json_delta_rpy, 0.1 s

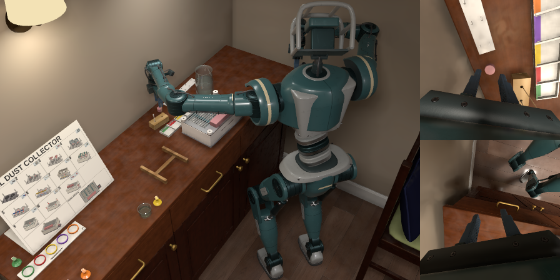R 418 -142 142, 0 0 -100, -89 46 0, 44. L 501 531 55, 7 0 -100, -99 -12 -7, 37. Base. Camera -1123 779 1359, 69 -21 -70, -32 -95 -4

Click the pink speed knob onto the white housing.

{"left": {"position": {"x": 0.0, "y": -0.1, "z": -5.3}}}
